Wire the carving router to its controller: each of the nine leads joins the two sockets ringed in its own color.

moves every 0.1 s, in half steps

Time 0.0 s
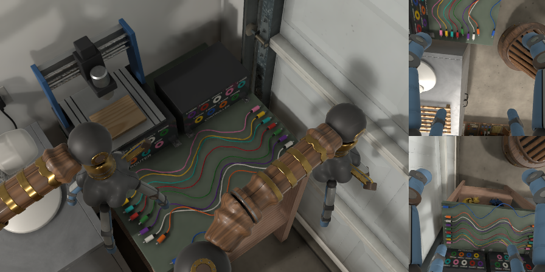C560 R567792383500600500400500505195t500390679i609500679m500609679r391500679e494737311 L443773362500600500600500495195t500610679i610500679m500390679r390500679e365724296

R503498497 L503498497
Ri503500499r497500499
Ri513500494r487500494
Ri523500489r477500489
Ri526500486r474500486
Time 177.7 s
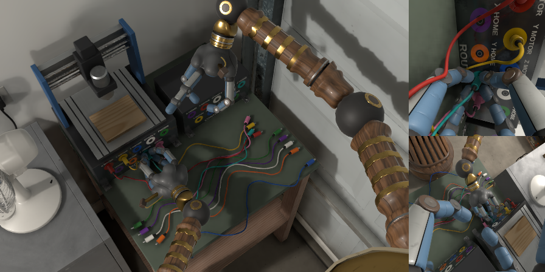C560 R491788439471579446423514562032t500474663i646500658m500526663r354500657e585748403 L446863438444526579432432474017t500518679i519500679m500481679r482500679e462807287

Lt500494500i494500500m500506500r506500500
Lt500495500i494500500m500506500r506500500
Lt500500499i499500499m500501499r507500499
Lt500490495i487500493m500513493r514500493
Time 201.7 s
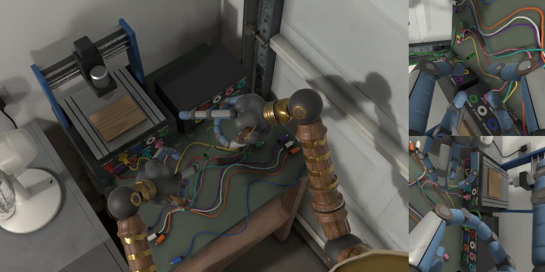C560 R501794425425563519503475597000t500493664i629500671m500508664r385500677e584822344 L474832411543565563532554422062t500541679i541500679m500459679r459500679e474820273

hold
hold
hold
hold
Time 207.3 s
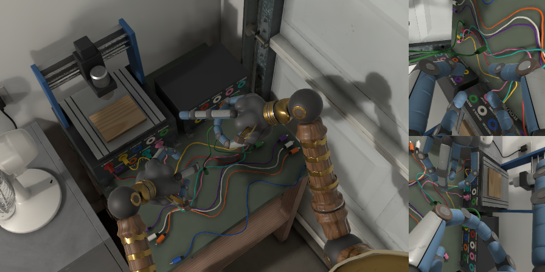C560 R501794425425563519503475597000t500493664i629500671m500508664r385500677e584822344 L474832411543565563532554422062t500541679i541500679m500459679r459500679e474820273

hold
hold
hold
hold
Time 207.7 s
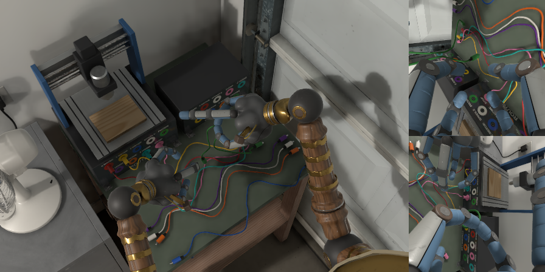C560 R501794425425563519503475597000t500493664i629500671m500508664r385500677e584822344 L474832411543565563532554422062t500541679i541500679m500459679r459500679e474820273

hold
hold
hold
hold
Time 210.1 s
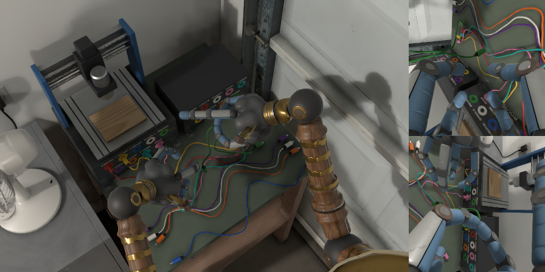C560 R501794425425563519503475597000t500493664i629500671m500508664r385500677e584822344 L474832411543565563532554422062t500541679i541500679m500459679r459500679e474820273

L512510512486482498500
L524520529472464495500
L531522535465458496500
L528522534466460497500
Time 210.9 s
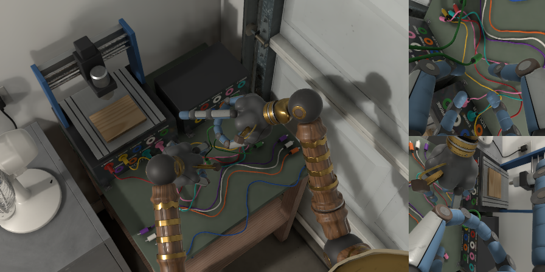C560 R501794425425563519503475597000t500493664i629500671m500508664r385500677e584822344 L483842423521585549568523431062t500541679i541500679m500459679r459500679e480812289

L522522516489486500500t500491500i492500500m500508500r508500500
L522522516493490499500t500488500i488500500m500511500r512500500
L521522517496492500500t500488500i488500500m500512500r512500500
L517520514496494500500t500495500i495500500m500505500r505500500
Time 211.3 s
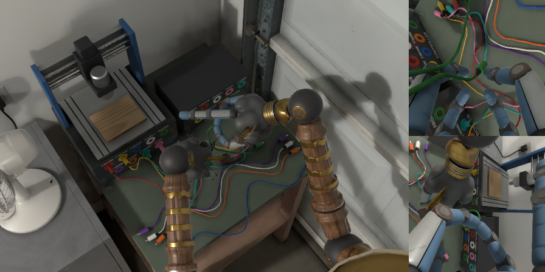C560 R501794425425563519503475597000t500493664i629500671m500508664r385500677e584822344 L487848428517588545574518436040t500529679i531500679m500469679r470500679e482808294

L511512506497496499500t500495500i495500500m500505500r506500500
Lt500495500i495500500m500505500r505500500
Lt500495500i495500500m500505500r506500500
Lt500494500i494500500m500505500r506500500
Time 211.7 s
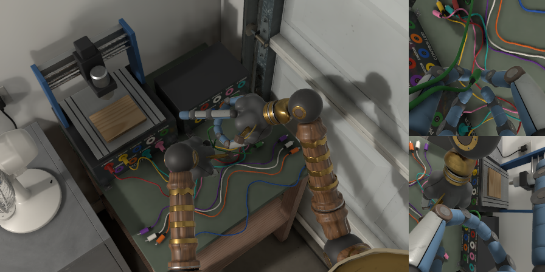C560 R501794425425563519503475597000t500493664i629500671m500508664r385500677e584822344 L489850429517588544576517437028t500522679i525500679m500475679r476500679e483807295

Lt500494500i494500500m500505500r506500500
Lt500494499i500501499m500506499r506500499
L501498497t500493499m500506500r506500500
Lt500493499m500505500r506500500
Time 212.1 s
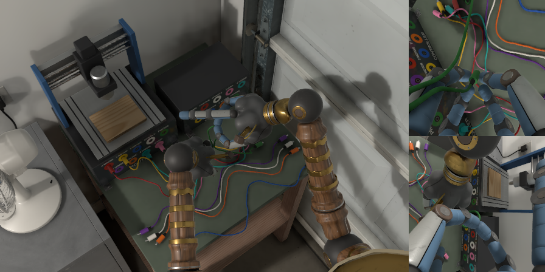C560 R501794425425563519503475597000t500493664i629500671m500508664r385500677e584822344 L489850429517588544576517437016t500517680i525498679m500481679r483500679e483807295

Lt500493499m500505500r506500500
Lt500493499m500506499r507500499
Lt500493499i498502499m500506500r506500499
Lt500493499m500505500r507500500
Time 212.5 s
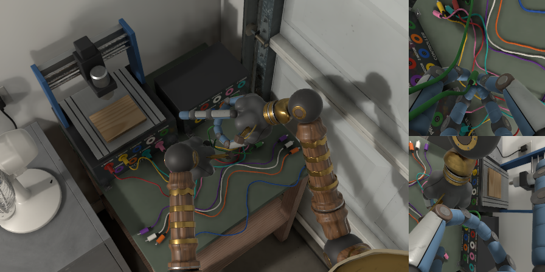C560 R501794425425563519503475597000t500493664i629500671m500508664r385500677e584822344 L489850429517588544576517437005t500512681i528498680m500487679r488500680e483807295

Lt500492499m500506500r508500501
Lt500490499i497502499m499508500r510501499
Lm499509500
Lm498510498r508501496
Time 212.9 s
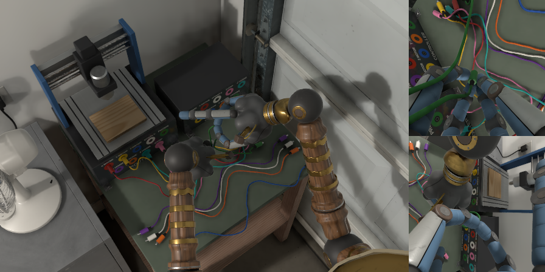C560 R501794425425563519503475597000t500493664i629500671m500508664r385500677e584822344 L489850429517588544576517437001t500510684i529499680m502489683r489499684e483807295

Lt500483491i484501493m498519488r522501489
Lt500474485i472501485m497530478r535502479
Lt500468481i465502479m496536472r544502471
Lm496535474
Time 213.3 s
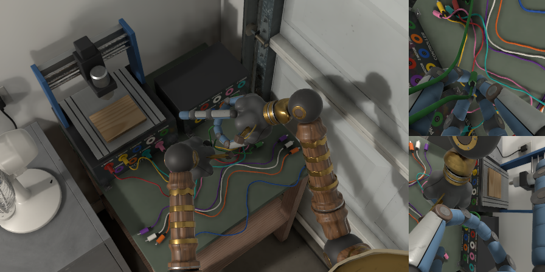C560 R501794425425563519503475597000t500493664i629500671m500508664r385500677e584822344 L489850429517588544576517437000t500507682i525497679m505493680r491496683e483807295

Lt500473483i471503483m495531477r539504475
Lt500477487i477503487m495526483r532504481
hold
hold
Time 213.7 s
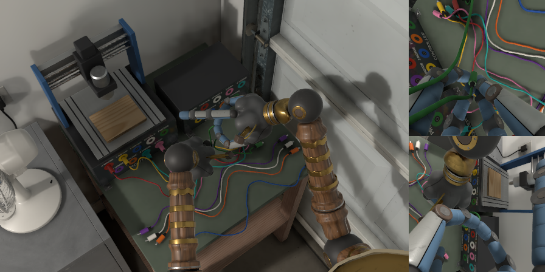C560 R501794425425563519503475597000t500493664i629500671m500508664r385500677e584822344 L489850429517588544576517437000t500507682i525497679m505493681r492496683e483807295

Lt500480489i478504489m496523485r529504484
Lt500494494i485503494m496508492r509504494
Lt500509497i494503499m496491498r493504496
Lt500514497i497503500m496483501r488504497
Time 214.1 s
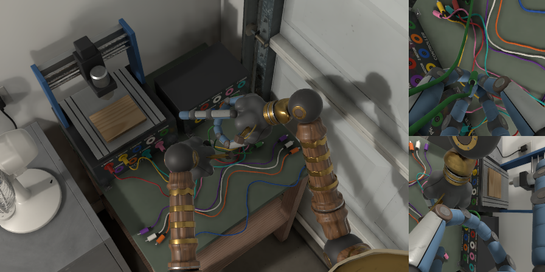C560 R501794425425563519503475597000t500493664i629500671m500508664r385500677e584822344 L489850429517588544576517437003t500514681i525497680m503491677r488499681e483807295

Lt500512497i496504499m496485501r491502496
Lt500510498r491500499
Lt500506498
Lt500503498i498502499
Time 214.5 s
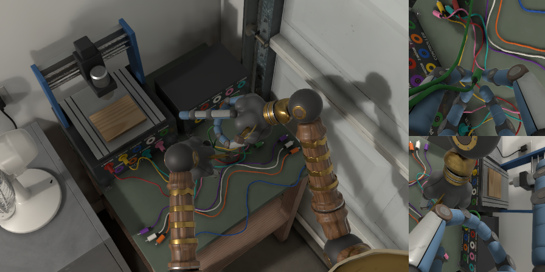C560 R501794425425563519503475597000t500493664i629500671m500508664r385500677e584822344 L489850429517588544576517437028t500526678i522501679m501479679r479500679e483807295

L501498502494502501500t500501500i498500499m499501500r500500499
L505496511480504500500t500494499i491499496m499508496r508500496
L506494513478504499500t500486495i482499490m500519490r520500490
L502494505487502499500t500482491i476500485m500524485r525500485
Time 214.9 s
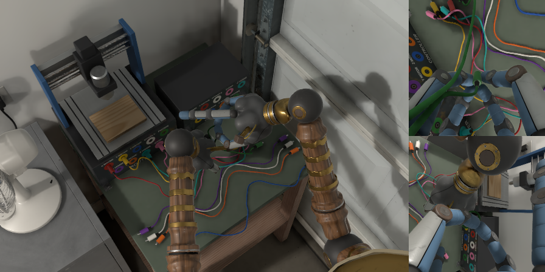C560 R501794426425563519503475597000t500493664i629500671m500508664r385500677e584822344 L490850431518593533574509434012t500521677i514497675m500489673r490501673e483800303

Lt500487493i483502490m500515491r516500491
Lt500490495i488504493m500509495r507498496
L499498494t500487493i483505490m501515491r509496495
Lt500488494i485505491m501513492r507496496
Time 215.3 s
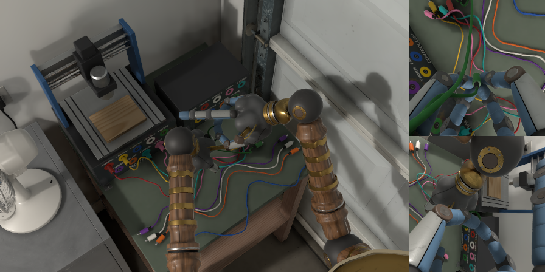C560 R500794425425563519503474597000t500493664i629500671m500508664r385500677e584822344 L490850430518593532574509433010t500520676i512495674m499490673r496504670e483799304

Lt500489494i487505492m501511493r506496496
Lm502512493
Li486506492
hold
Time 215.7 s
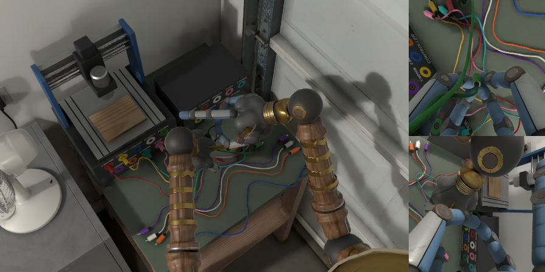C560 R501794425425563519503475597000t500493664i629500671m500508664r385500677e584822344 L490850431518593532574509433010t500520676i512495674m498489674r495504670e483799304

hold
Lt500494497i493503496m501506496r503498498
Lt500499500i500500499m500501500r501500500
Lt500501500i501500500m500499500r499500500
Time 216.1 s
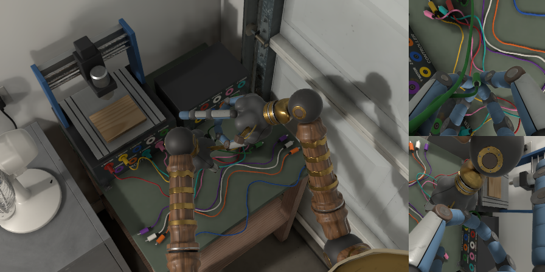C560 R501794425425563519503475597000t500493664i629500671m500508664r385500677e584822344 L490850431518593532574509433013t500521677i514494675m498488675r495504671e483799304

Lt500501500i501500500m500499500r498500500
Lt500502499i501501499m500498499
Lt500501499m500499499r498499500
hold
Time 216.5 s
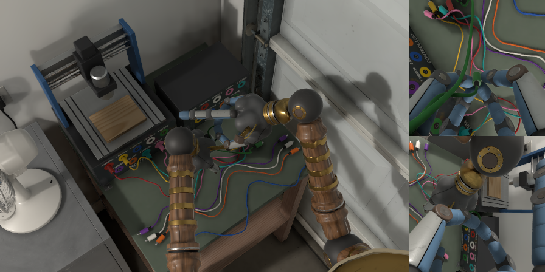C560 R501794425425563519503475597000t500493664i629500671m500508664r385500677e584822344 L490850431518593532574509433017t500523677i515495674m498486674r493504671e483799304

hold
R501498502500492500500 L498498496505506502500
R502498510500476500500 L499498494511518506500
R505496515500464500500 L499498492516526506500
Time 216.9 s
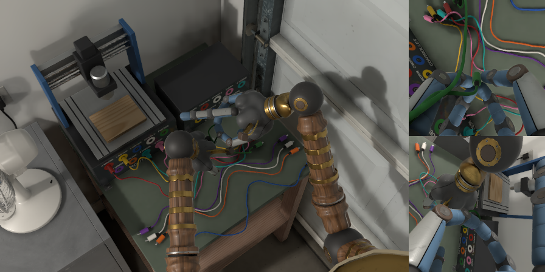C560 R501794427423563510491475596000t500493664i629500671m500508664r385500677e584820347 L490850430518592535568514428017t500523677i515495674m498486674r492504671e482801302

R504496518500462500500 L498498495516526506500
R501496517500462500500 L497500493516526506500
R500496515500462500500e508458562 L498498495518528507500
R498496516500462500500e521452567 L497500493517528508500i500500501
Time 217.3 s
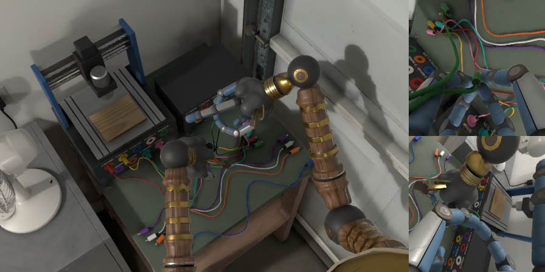C560 R501794430423563487464475590000t500493664i629500671m500508664r385500677e585813360 L489850430522588543550527418017t500523677i515495674m498486674r492504671e480805297

R498498516500462500500e527448571 L497498493516526506500
R496498517500464500500e529442570 L499500492516526506500
R494496516502464499500e527434571 L499502492518526507500
R493496514502462499500e523426571 L497498493518526507500t500500501i503502501m501496502r494499503
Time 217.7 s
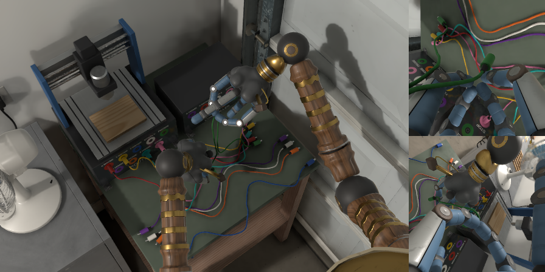C560 R500794434430563465439474575000t500493664i629500671m500508664r385500677e591800374 L489850429526583549531541414017t500523676i516495675m498486674r492504671e478809292

R491498515500462500500e515422570 L497498493516528506500i506503502m501492503r488498505
R494496511500472500500e506436554 L496498495513522505500t500501502i507504503m501491504r487497506
Re501466526 Lt500502501i506503502m501493503r489498505
Li504502502
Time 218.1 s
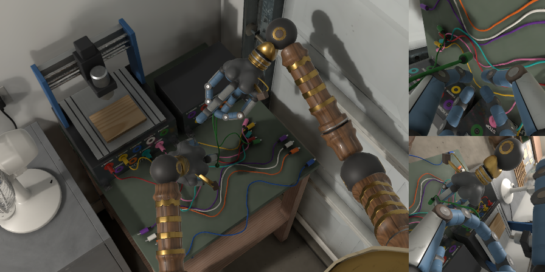C560 R500794436437563454428475564000t500493664i629500671m500508664r385500677e594788385 L489850429530580551519548414028t500524678i523499678m499477678r478501677e477811289

Lm501498501r496499502
L502498495m500498501
Lt500500501
Li501500500r499500500
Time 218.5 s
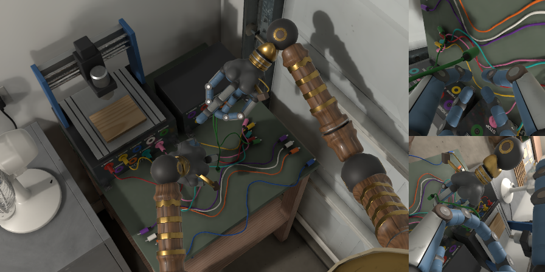C560 R500794436437563455428474565000t500493664i629500671m500508664r385500677e594789384 L489850429530581551520547414030t500525679i524500679m500475679r476500679e477811289

hold
hold
hold
hold
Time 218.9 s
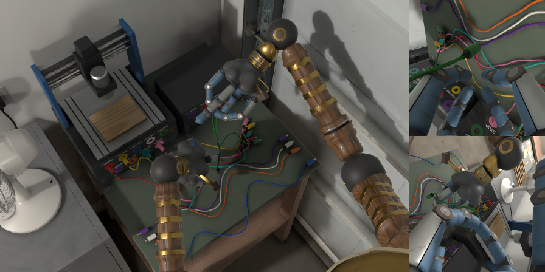C560 R500794436437563455428474565000t500493664i629500671m500508664r385500677e594789384 L489850429530581551520547414030t500525679i525500679m500475679r475500679e477810289

hold
hold
hold
hold
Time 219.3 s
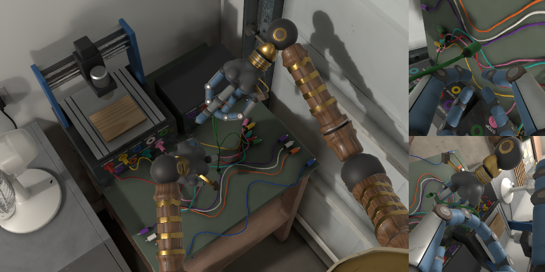C560 R500794436437563455428474565000t500493664i629500671m500508664r385500677e594789384 L489850429530581551520547414030t500525679i525500679m500475679r475500679e477810289

hold
hold
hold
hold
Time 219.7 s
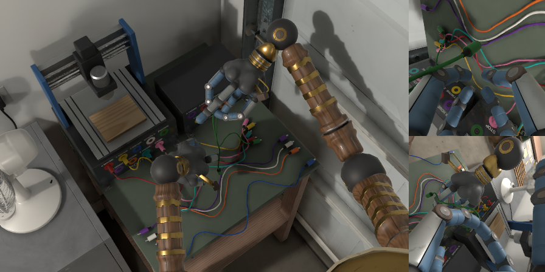C560 R500794436437563455428474565000t500493664i629500671m500508664r385500677e594789384 L489850429530581551520547414030t500525679i525500679m500475679r475500679e477810289

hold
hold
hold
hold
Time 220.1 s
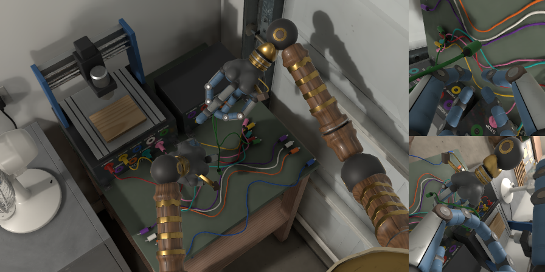C560 R500794436437563455428474565000t500493664i629500671m500508664r385500677e594789384 L489850429530581551520547414030t500525679i525500679m500475679r475500679e477810289

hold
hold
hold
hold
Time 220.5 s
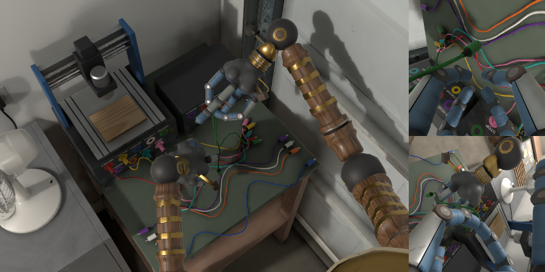C560 R500794436437563455428474565000t500493664i629500671m500508664r385500677e594789384 L489850429530581551520547414030t500525679i525500679m500475679r475500679e477810289

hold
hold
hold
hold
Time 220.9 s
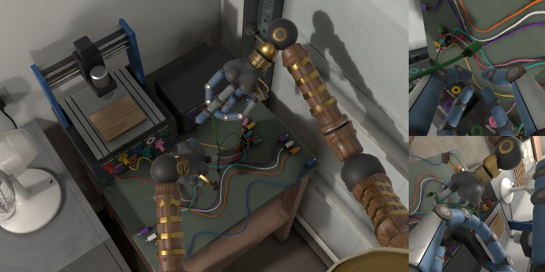C560 R500794436437563455428474565000t500493664i629500671m500508664r385500677e594789384 L489850429530581551520547414030t500525679i525500679m500475679r475500679e477810289

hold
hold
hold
L490494493501500497500
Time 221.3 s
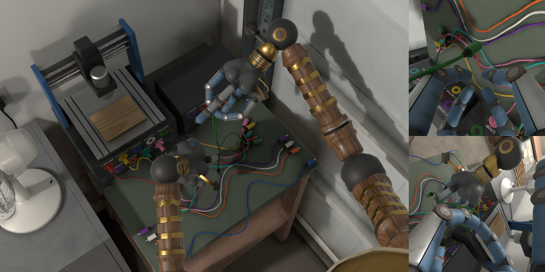C560 R500794436437563455428474565000t500493664i629500671m500508664r385500677e594789384 L489850429530580551520547414030t500525679i525500679m500475679r475500679e477810289

L483490490503500497500
R498498496 L480488489505500496500
L480488489505500496500
L480488489504500494500
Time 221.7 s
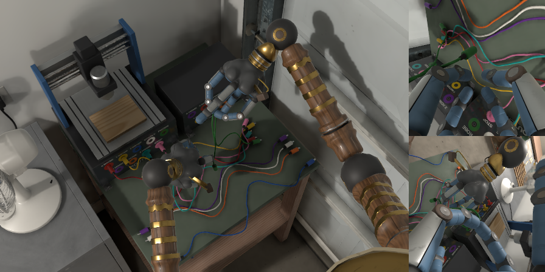C560 R499794436437563455428474565000t500493664i629500671m500508664r385500677e594789384 L485848427533578554521549416030t500525679i525500679m500475679r475500679e476812287

L481488491
L483488490503498497500
L484488488504498494500
L485488485504500494500
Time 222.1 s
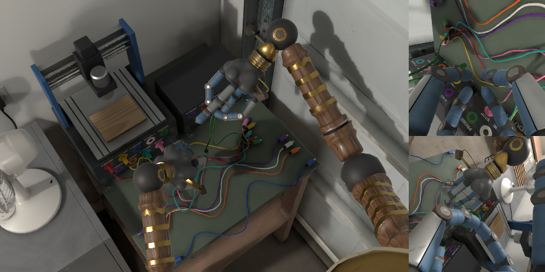C560 R500794436437563455428474565000t500493664i629500671m500508664r385500677e594789384 L481846425535575555524550417030t500525679i525500679m500475679r475500679e474813285

L486484482504500494500t500503500i502500500m500498500r497500500
L492480477506500493500t500508500i508500500m500492500r492500500
L495480474506500493500t500513500i513500500m500487500r487500500
L496480471506498493500t500512499i513500500m500487500r487500500
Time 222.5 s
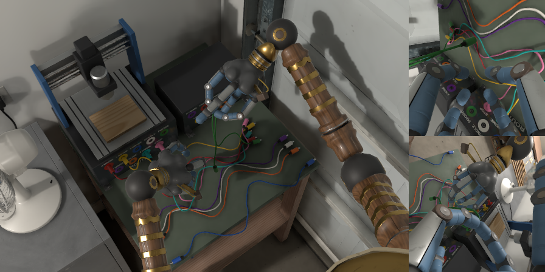C560 R500794436437563455428474565000t500493664i629500671m500508664r385500677e594789384 L479842421538572558527552419050t500535679i534500679m500466679r466500678e474816281

L499476472506498493500
L500476471506500493500t500503500
L500476470505500491500
L500478470505500491500
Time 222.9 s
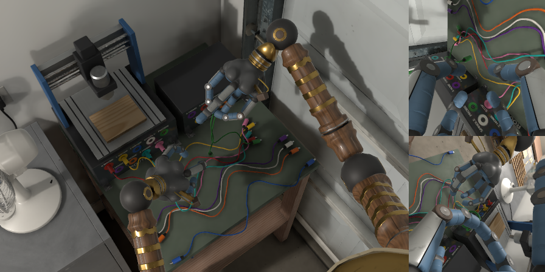C560 R500794436437563455428474565000t500493664i629500671m500508664r385500677e594789384 L479836415542567562531553421061t500540679i540500679m500460679r459500678e475819275

L499480472506500493500
L499486483
L500494491
hold
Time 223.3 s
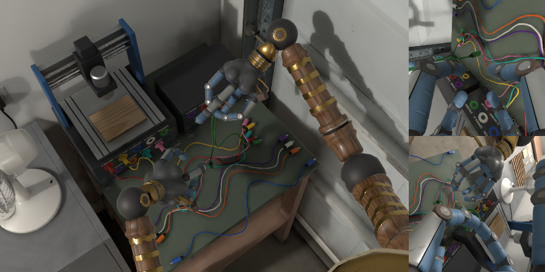C560 R500794436437563455428474565000t500493664i629500671m500508664r385500677e594789384 L479834412543565563532554422061t500540679i540500679m500460679r459500678e476821272

hold
hold
hold
hold
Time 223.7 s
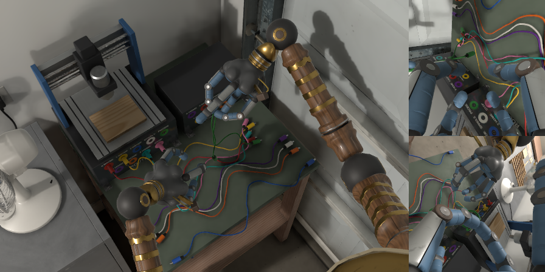C560 R500794436437563455428474565000t500493664i629500671m500508664r385500677e594789384 L479834412543565563532554422061t500540679i540500679m500460679r459500678e476821272

hold
hold
hold
hold
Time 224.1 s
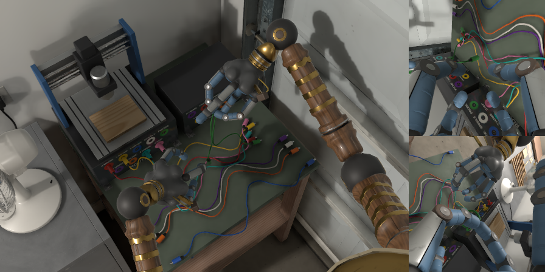C560 R500794436437563455428474565000t500493664i629500671m500508664r385500677e594789384 L479834412543565563532554422061t500540679i540500679m500460679r459500678e476821272

hold
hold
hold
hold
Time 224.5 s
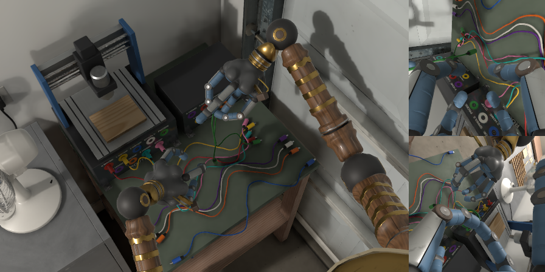C560 R500794436437563455428474565000t500493664i629500671m500508664r385500677e594789384 L479834412543565563532554422061t500540679i540500679m500460679r459500678e476821272

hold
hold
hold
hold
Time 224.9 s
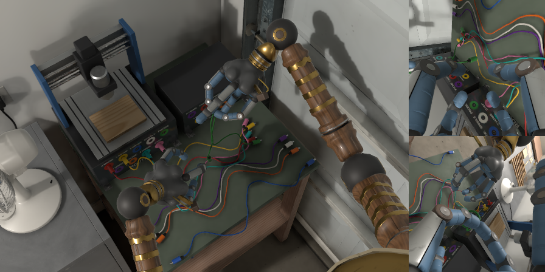C560 R500794436437563455428474565000t500493664i629500671m500508664r385500677e594789384 L479834412543565563532554422061t500540679i540500679m500460679r459500678e476821272

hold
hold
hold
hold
